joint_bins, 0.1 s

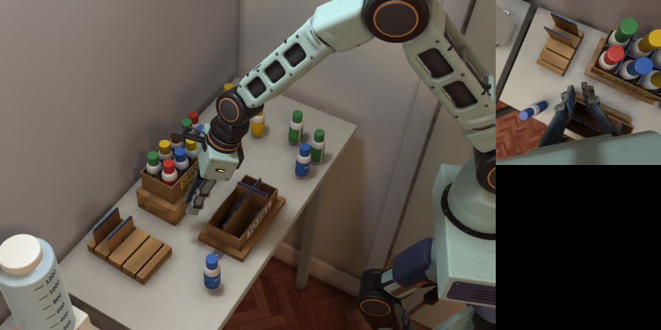R joints 0 36 -5 109 30 20 -48, 587 -9 111, 32 10 -94, 29 -96 0, 18. Torso joints 372. Camera 373 817 1153, 8 -67 -74, -99 -15 3

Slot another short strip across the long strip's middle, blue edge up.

131 133 132 116 124 137 118 33 128
